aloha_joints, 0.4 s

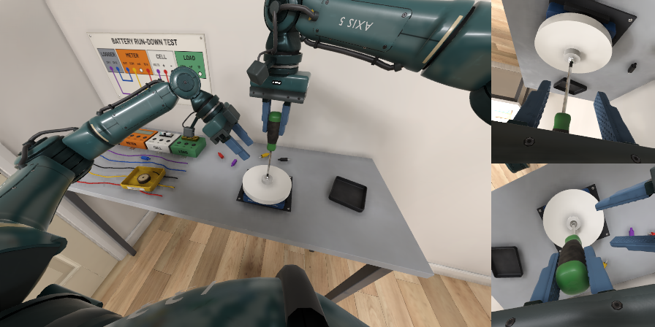R joints 114 2 -91 66 -68 99 -106, 472 42 1052, 0 0 -100, 15 99 0, 29. L joints 74 48 -58 103 106 -77 -33, 470 110 983, 6 -65 -76, 100 8 2, 56. Torso joints 306. Base. Camera 111 21 1243, 74 19 -65, 25 -97 0
[1.297, 0.838, -1.015, 1.792, 1.843, -1.346, -0.583, 0.51, 1.984, 0.029, -1.592, 1.147, -1.186, 1.732, -1.847, 0.26, 0.306, 0.000, 0.000, 0.000]

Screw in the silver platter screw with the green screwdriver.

[1.299, 0.836, -1.015, 1.789, 1.843, -1.348, -0.583, 0.51, 2.052, 0.035, -1.715, 1.171, -1.077, 1.655, -0.877, 0.00, 0.305, 0.000, 0.000, 0.000]
